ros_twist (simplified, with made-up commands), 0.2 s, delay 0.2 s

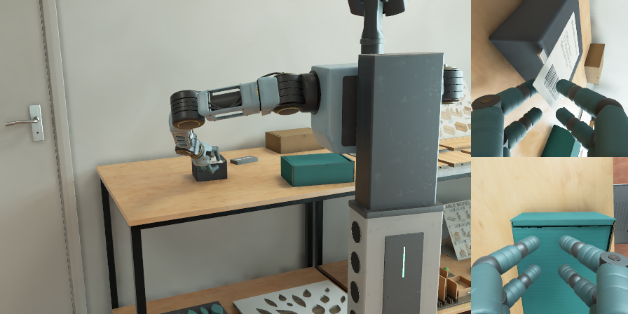R 534 -94 137, 1 -2 -100, -100 2 -1, 20, tips 19 -18 131, 19 18 131, -19 18 131, -19 -18 131. L 575 373 81, 71 -49 -50, 41 -29 87, 14, tips 18 14 131, 19 -16 131, -19 -16 131, -19 15 131. Base. Camera -1297 643 545, 96 -18 -23, -19 -98 -3

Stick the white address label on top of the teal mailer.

right_twist: {linear: {x: -0.002, y: 0.000, z: 0.001}, angular: {x: 0.00, y: 0.00, z: 0.00}}
right_gripper: {position: 0.020}
right_thumb: {thumb_x: 0.000, thumb_y: 0.000, thumb_z: 0.000}
right_index: {index_x: 0.000, index_y: 0.000, index_z: 0.000}
right_middle: {middle_x: 0.000, middle_y: 0.000, middle_z: 0.000}
right_ring: {ring_x: 0.000, ring_y: 0.000, ring_z: 0.000}
left_twist: {linear: {x: 0.000, y: 0.000, z: 0.000}, angular: {x: 0.00, y: 0.00, z: 0.00}}
left_gripper: {position: 0.000}
left_thumb: {thumb_x: 0.000, thumb_y: -0.016, thumb_z: 0.000}
left_index: {index_x: 0.000, index_y: 0.011, index_z: 0.000}
left_middle: {middle_x: 0.000, middle_y: 0.011, middle_z: 0.000}
left_ring: {ring_x: 0.000, ring_y: -0.014, ring_z: 0.000}
cmd_vel: {linear: {x: 0.000, y: 0.000}, angular: {z: 0.00}}
